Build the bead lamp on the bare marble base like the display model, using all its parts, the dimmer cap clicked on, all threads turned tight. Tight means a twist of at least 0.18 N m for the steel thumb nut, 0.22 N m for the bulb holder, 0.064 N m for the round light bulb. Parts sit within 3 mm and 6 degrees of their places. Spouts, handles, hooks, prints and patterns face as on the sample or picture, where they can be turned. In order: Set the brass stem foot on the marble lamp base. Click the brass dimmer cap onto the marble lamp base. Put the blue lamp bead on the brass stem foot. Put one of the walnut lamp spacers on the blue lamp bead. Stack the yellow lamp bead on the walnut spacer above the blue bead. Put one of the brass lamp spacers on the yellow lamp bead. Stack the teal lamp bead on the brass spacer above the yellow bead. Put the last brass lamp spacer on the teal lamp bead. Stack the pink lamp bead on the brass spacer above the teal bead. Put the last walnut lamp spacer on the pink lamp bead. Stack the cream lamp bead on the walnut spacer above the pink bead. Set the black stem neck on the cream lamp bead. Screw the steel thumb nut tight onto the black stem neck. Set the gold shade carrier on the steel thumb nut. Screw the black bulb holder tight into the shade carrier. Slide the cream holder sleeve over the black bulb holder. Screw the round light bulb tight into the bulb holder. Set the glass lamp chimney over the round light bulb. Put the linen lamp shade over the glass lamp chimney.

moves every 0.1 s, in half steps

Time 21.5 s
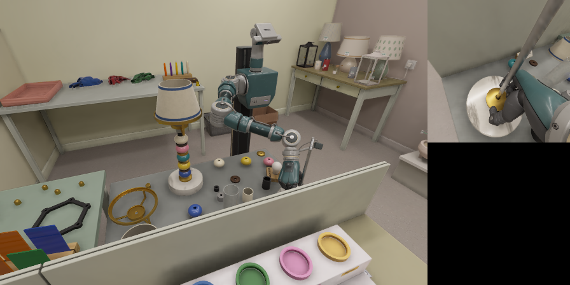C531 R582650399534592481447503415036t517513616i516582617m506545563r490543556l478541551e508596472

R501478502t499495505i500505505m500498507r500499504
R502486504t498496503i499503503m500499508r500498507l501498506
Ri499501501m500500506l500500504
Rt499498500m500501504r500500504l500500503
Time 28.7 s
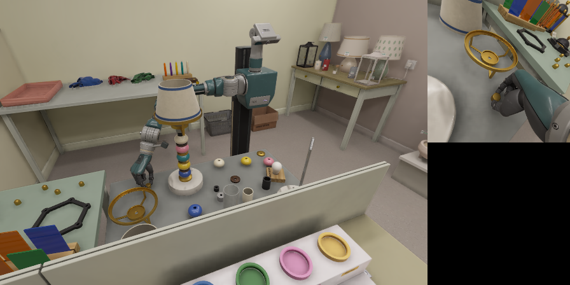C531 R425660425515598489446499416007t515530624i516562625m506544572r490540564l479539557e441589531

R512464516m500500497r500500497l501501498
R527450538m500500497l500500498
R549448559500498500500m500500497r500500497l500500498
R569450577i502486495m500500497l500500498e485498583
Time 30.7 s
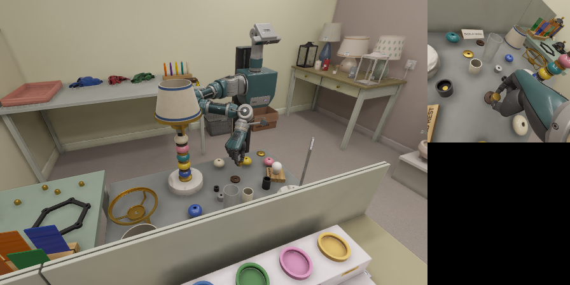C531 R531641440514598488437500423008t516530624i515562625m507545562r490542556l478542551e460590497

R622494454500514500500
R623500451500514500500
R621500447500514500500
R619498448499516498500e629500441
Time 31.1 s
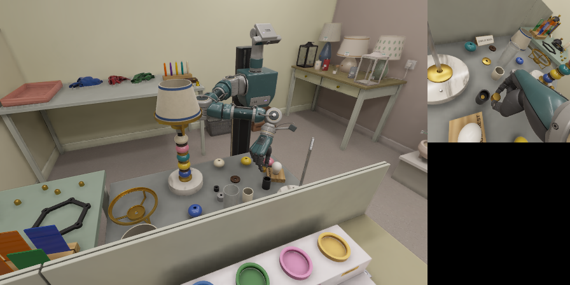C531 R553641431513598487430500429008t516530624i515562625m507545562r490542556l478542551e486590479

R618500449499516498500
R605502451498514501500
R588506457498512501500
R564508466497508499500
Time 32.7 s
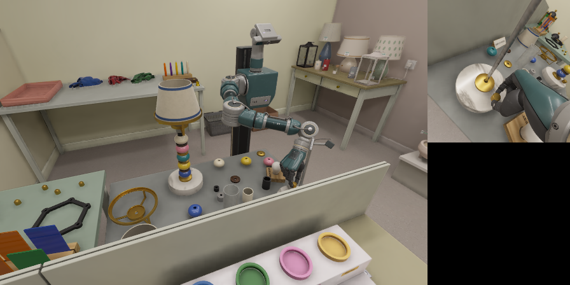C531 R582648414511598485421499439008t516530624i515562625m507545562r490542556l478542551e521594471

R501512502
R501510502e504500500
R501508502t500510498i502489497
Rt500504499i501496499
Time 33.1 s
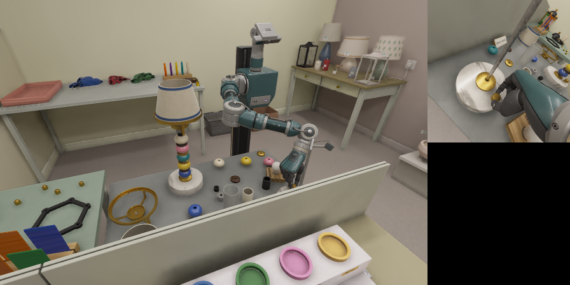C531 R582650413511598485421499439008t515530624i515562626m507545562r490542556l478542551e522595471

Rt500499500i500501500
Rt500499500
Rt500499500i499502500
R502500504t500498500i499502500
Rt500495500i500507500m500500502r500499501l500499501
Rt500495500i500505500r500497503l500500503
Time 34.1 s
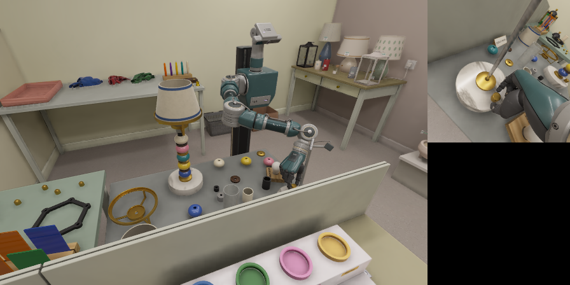C531 R582651414511598485421499439017t515524624i515569626m507545569r490540562l478539556e522595471

Rr500500502
Rm500500502r500500502l500500502
Rr500500502
Rm499500502r500500502
R501490502
R501482502m500500502
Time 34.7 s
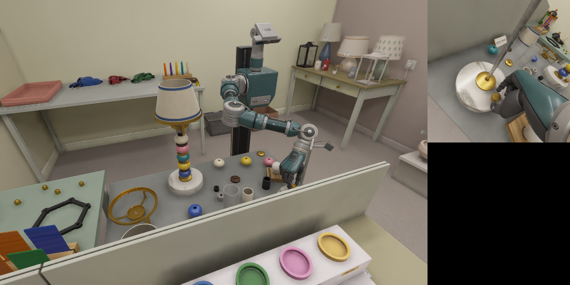C531 R582650414511598485421499439017t515524624i515569626m506545572r490540566l478539560e522595471

R501478502
R502480504m500499501
R509486509m500499501
R519494515
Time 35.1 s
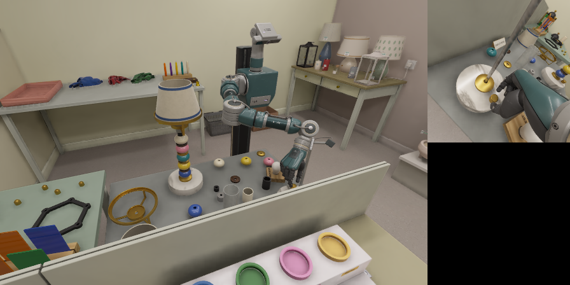C531 R582647414511598485421499439017t515524624i515569626m506544574r490540566l478539560e522593471

R525498519
R522500518
R512502512
R505506506
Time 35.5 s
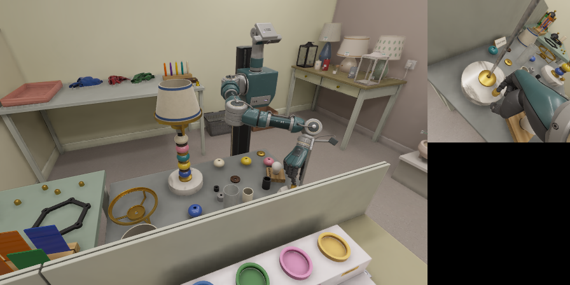C531 R586647417511598485421499439017t515524624i515569626m506543574r490540566l478539560e525594471

R501510502
R501512502
R502512504
R502512504i500501500
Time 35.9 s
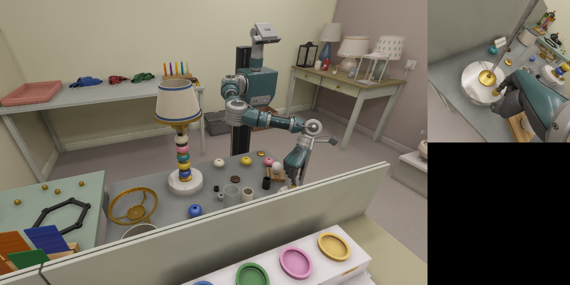C531 R587647417511598484421499439016t515524624i515569625m506543574r490540566l478539560e525594471

hold
hold
R502518504
R502524504
R502526504
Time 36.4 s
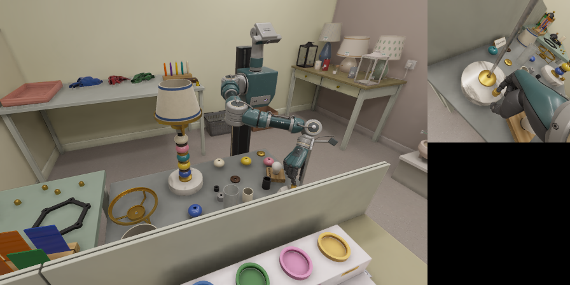C531 R586647417510598483421498439016t515524624i515568625m506543574r490540566l478539560e525595471

hold
R502524504504498498500
Ri500503501
Ri499503501
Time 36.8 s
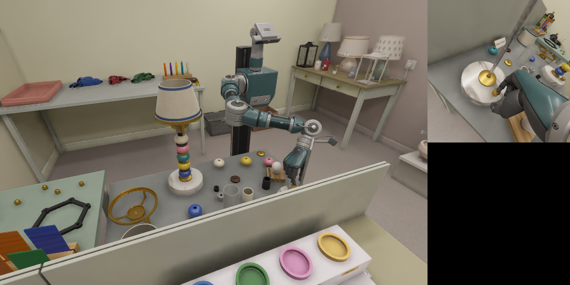C531 R586647417510598483421497439016t515524624i515568624m506543574r490540566l478539560e525595471

hold
R504528503i499503502
R502532504
R502532504i500504502
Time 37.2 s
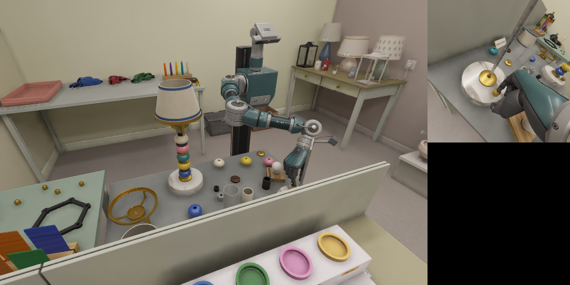C531 R587647417510598482421497439016t515524624i515568625m506543574r490540566l478539560e525595471

hold
hold
R502524504
R502514504e497498499
R501502502
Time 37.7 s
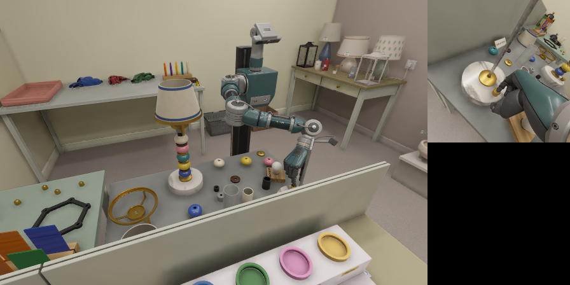C531 R587647417510598483421497439016t515524624i515569625m506543574r490540566l478539560e525594471

R498494501
R491494495
R483494493
R480496490i500498499
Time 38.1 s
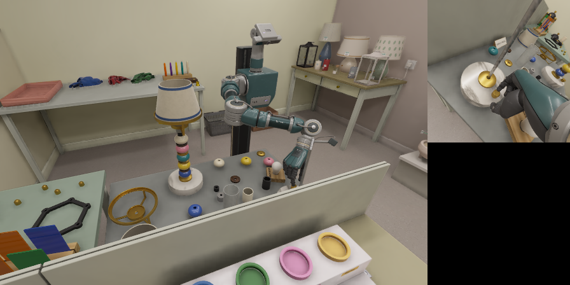C531 R586647416511598485421499438018t515524624i515572626m506543574r490540566l478539560e523593471

R480498487
R489508492i500498499
R497516499
R501520502
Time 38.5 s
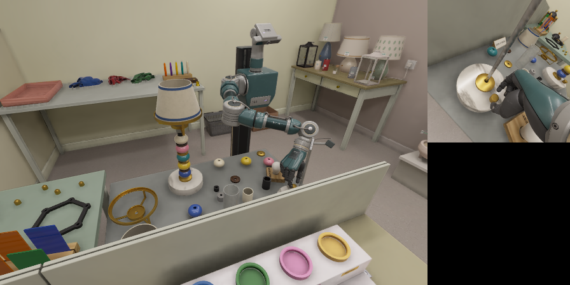C531 R582648414511598485421500438017t515524624i515570625m506543574r490540566l478539560e521594471

R501520502
hold
R502504504
hold
Rt500504500i500495500
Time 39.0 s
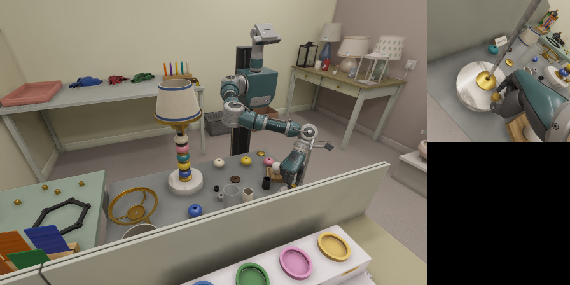C531 R582651414511598485421499438017t515524624i515569625m506543574r490540566l478539560e522596471

hold
Rt500504500i500495500
Rt499504500i500495500
Rt499504500i500495500
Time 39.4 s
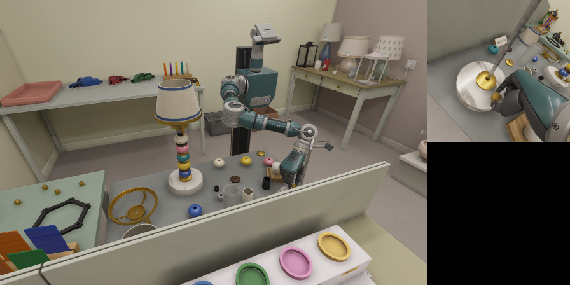C531 R582651414511598485421499438010t515529624i515565626m506543574r490540566l478539560e522596471

Rt500504500i500499500
Rt501502500i501495499
Rt501509497i502488496m500500498r500501498l501500498
Rt501516494i503480493m500500497r500500497
Rt502519493i504479492m500500497l501500497
Rm500500497r500500497
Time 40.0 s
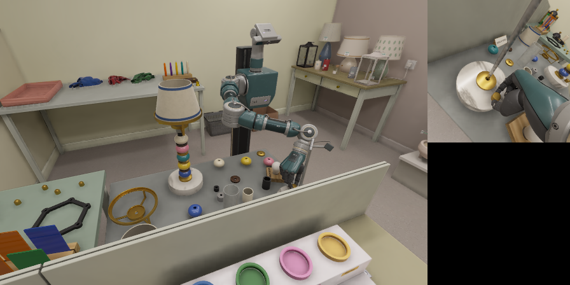C531 R582651414511598485421499439006t516532624i516563625m507544571r490540563l479539557e522596471

Rm500500497r500500497l501500497
Rt501518494i502479492m500500497
Rm500500497r500500497l500501498
Rm500500497l500500498
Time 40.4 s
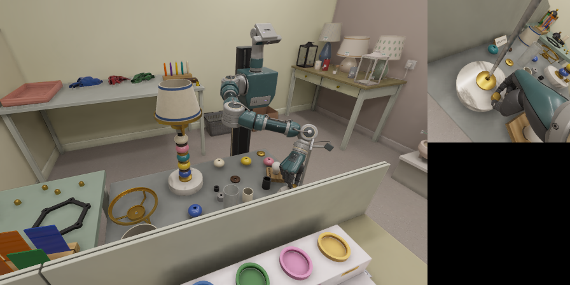C531 R582651414511598485421499439006t515532624i515562625m507544568r490540560l479540554e522596471

hold
Rm500500497r500501498l500501498
R501496502
R501494502
Rm500501498r500501499l500501499
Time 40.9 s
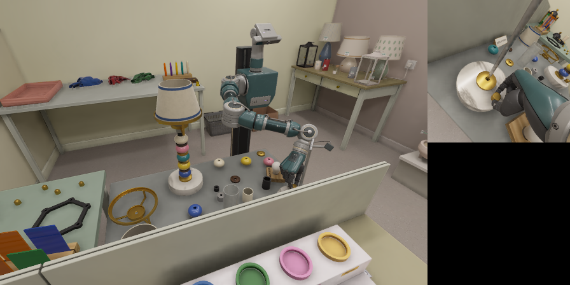C531 R582651414511598485421499438006t515532624i515562625m507544564r490541557l478541552e522596471

R502494504
hold
Rt503518494r500501499
Rt502514496i503485495
R502498504t501505499i501495499
R502500504t500499500i500501500r500499501
Rt500499500i499501500
R501500502t500498500i500501500
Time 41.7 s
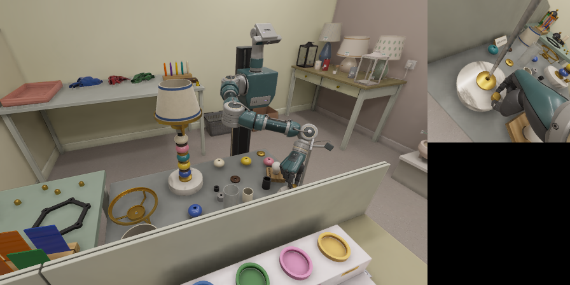C531 R582651414511598484421499438010t515530624i515565626m507545563r490541557l478542552e522596471

Rt500497500i500501500
Rt500495500i500504499m500500502r500500501l500499501
R501500502i500504499r500499504l500500503
Rm500498507l500499504
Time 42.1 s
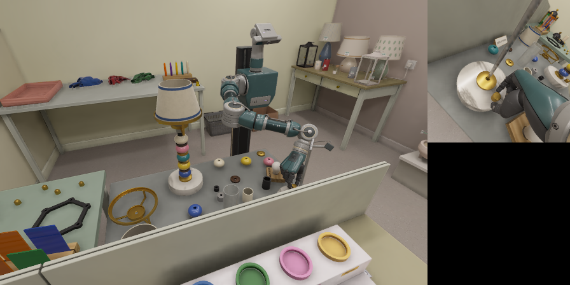C531 R583651414511598485421499438016t515526624i515569625m507545565r490540559l478541553e522596471

Ri500501500m500498508r500499506
Rt500499500m500499507l501498504
Rm500500502r500501503
R499500503m499500502r500500502l501499503
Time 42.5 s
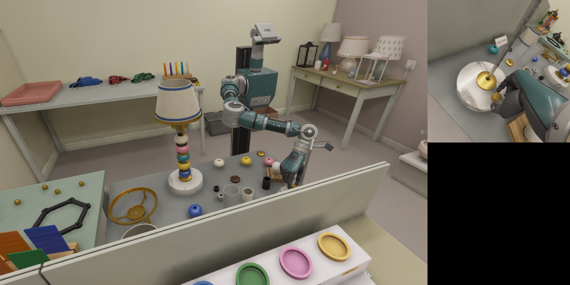C531 R582651414511598485421499438016t515525624i515569625m507543572r490540564l479539557e522596471

Rm499501502
Rr500500501
Rl500500501
hold
R497490504
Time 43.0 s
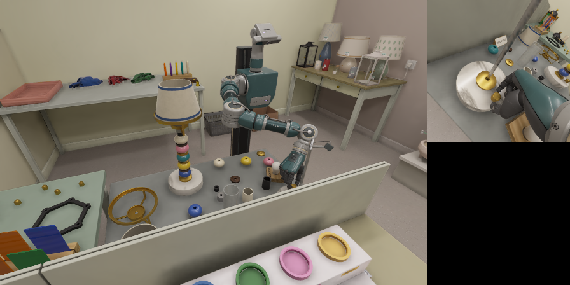C531 R582651414511598485421499438017t515525624i515569625m506544574r491540566l479539559e521596471

R490476507
R473460518497502499500t501493500i500507500e462476501
R447452528496506495500t501487500i500512500
R419454540493508495500t500483500i499517500
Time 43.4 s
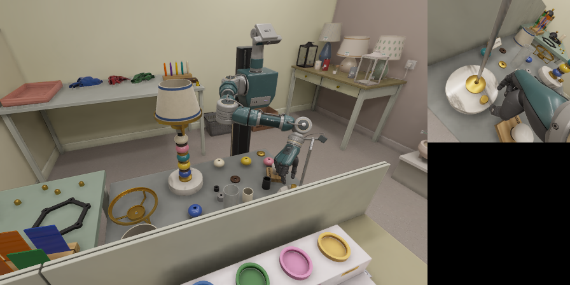C531 R574643417513598482420500441029t515516624i515578625m506544574r491540566l479539560e514592471

R399464548490512494500t500485500i500514500
R387470551489514492500i500509500
R382472551487516491500e380494541
R381470547484516490500
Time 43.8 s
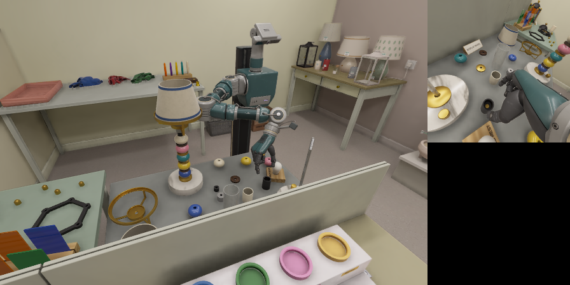C531 R554637426516595473415500447047t515505624i515589625m506544574r491540566l479539560e490591477

R382468547485516492500
R390470543488514493500
R405470538488512495500
R423478529491508495500
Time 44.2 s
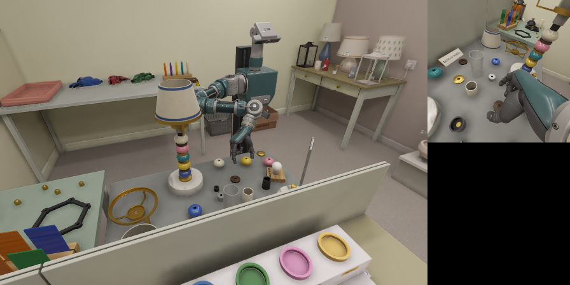C531 R529631435519590461410500457047t515504624i515589625m506544574r491540566l479539560e468589490

R445484520494506496500
R469490513
R488496508
hold
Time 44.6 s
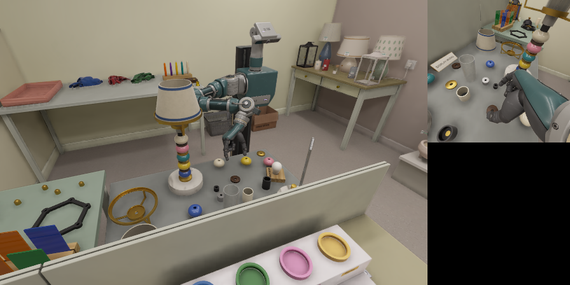C531 R523629437519589459409501458047t515504624i515589625m506544574r491540566l479539560e461589496

hold
R501498502
B502502500
B507508499
B516519498
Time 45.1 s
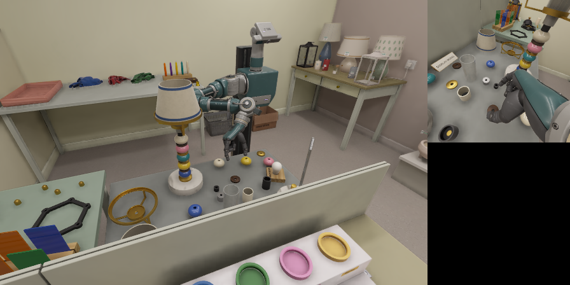C531 R524629436519589459409501459047t515504624i515589625m506544574r491540566l479539560e462589496

B524530498
B531539497
B537545497
B541549496
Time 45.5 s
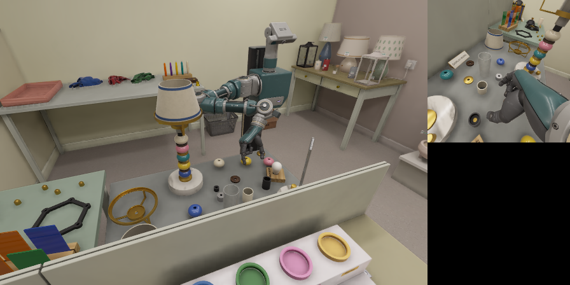C531 R541629430519589459409500459047t515504624i515589625m506544574r491540566l479539560e479589489

B542551496
B542551496
B540550496
B537546497
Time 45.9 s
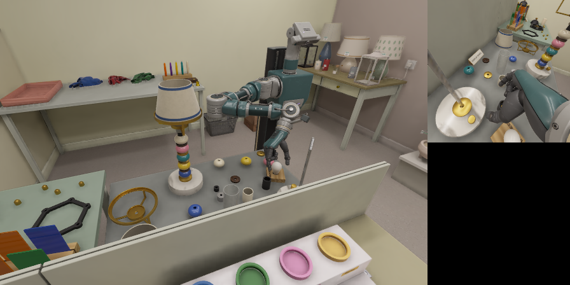C531 R567629419518589459408500460047t515504624i515589625m506544574r491540566l479539560e504589481

B532540497
B527532497
B519523498
B511513499
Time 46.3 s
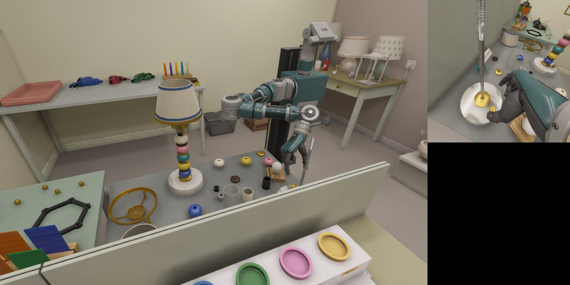C531 R582629412518589459408500461047t515504624i515589625m506544574r491540566l479539560e520589475

hold
hold
hold
hold
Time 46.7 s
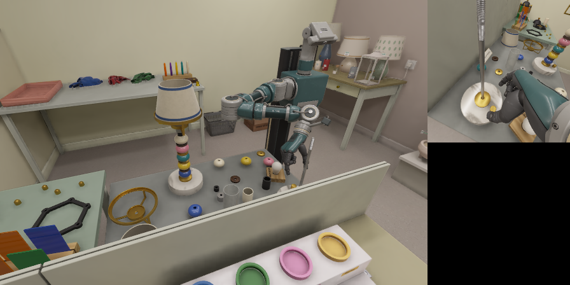C531 R581629413518589459408501461047t515504624i515589625m506544574r491540566l479539560e521589474

hold
hold
hold
hold
